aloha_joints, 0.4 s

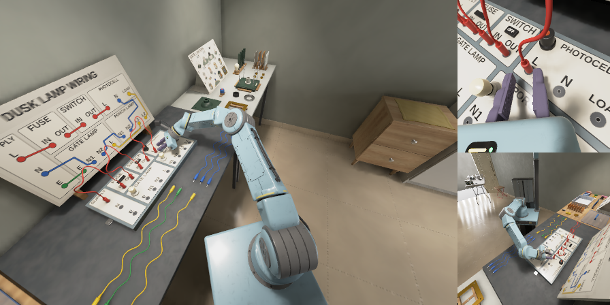R joints 3 75 47 63 9 56 61, 664 365 63, -14 87 -46, 99 16 0, 27. Torso joints 494. Base. Camera 15 165 677, 63 -17 -76, -26 -97 0
[0.048, 1.311, 0.821, 1.102, 0.157, 0.969, 1.067, 0.37, 0.494, 0.000, 0.000, 0.000]

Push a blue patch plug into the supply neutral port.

[0.114, 1.181, 0.762, 1.187, -0.039, 1.238, 0.957, 0.37, 0.494, 0.000, 0.000, 0.000]
